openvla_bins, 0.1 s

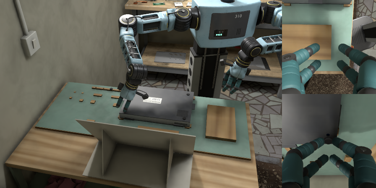R -90 58 1330, -34 69 63, -22 60 -77, 12, tips 18 -15 131, 19 13 131, -19 8 129, -19 -9 129. L 405 -32 1301, -24 73 64, 22 -60 77, 33, tips 18 25 131, 19 -24 131, -19 -24 131, -19 24 131. Base. Camera 925, -3 -80 -60

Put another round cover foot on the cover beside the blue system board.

128 130 129 128 128 127 0 128 128 128 128 128 128 128 128 128 128 128 128 128 128 128 128 128 128 74 128 128 128 128 128 128 128 128 128 128 128 128 128 128 128
